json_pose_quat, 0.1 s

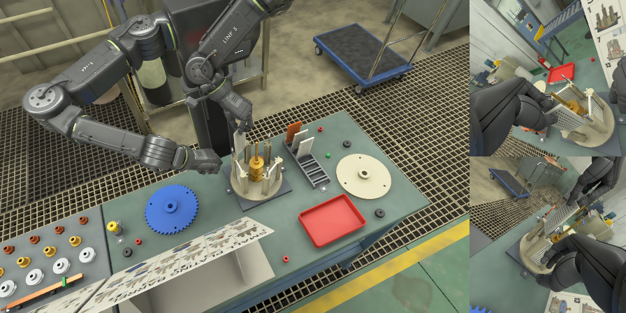R 411 -197 152, 0 4 -100, 1 100 4, 17, tips 13 24 104, 20 54 106, 5 54 105, -8 34 55, -18 33 50. L 382 -76 231, 3 4 -100, -81 -58 -5, 2, tips 12 -31 104, 20 -44 106, 6 -46 105, -8 -35 51, -18 -34 46. Base. Camera 837 -281 824, -53 21 -82, 44 90 -6
{"right": {"position": [0.411, -0.197, 0.152], "rotation": [0.001, -0.007, -1.000, -0.018], "gripper": 0.017, "thumb": [0.013, 0.024, 0.104], "index": [0.020, 0.054, 0.106], "middle": [0.005, 0.054, 0.105], "ring": [-0.008, 0.034, 0.055], "little": [-0.018, 0.033, 0.050]}, "left": {"position": [0.382, -0.076, 0.231], "rotation": [0.025, -0.890, 0.455, -0.005], "gripper": 0.002, "thumb": [0.012, -0.031, 0.104], "index": [0.020, -0.044, 0.106], "middle": [0.006, -0.046, 0.105], "ring": [-0.008, -0.035, 0.051], "little": [-0.018, -0.034, 0.046]}, "base": [0.000, 0.000, 0.000]}

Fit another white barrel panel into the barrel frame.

{"right": {"index": [0.020, 0.055, 0.106], "ring": [-0.008, 0.034, 0.056]}, "left": {"position": [0.382, -0.075, 0.228], "gripper": 0.000, "thumb": [0.014, -0.036, 0.103], "index": [0.020, -0.043, 0.105], "middle": [0.005, -0.044, 0.104]}}
